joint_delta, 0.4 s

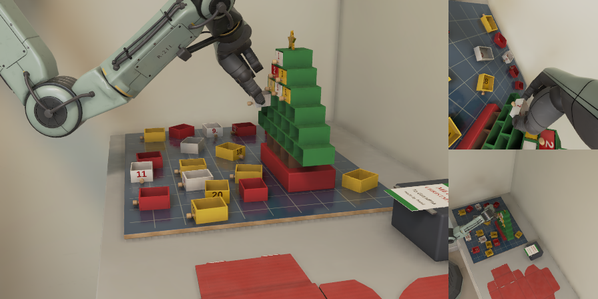R joints 14 24 107 43 -101 -91, 668 2 166, 54 -4 -84, 6 100 0, 23, tips 20 27 148, 20 84 150, 8 54 76, -13 52 67. Torso joints 636. Base. Camera 380 -938 363, 22 93 -31, 97 -23 -1

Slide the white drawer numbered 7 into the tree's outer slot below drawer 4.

R499534456504480498485t501511498i501490498m500499501r500499500
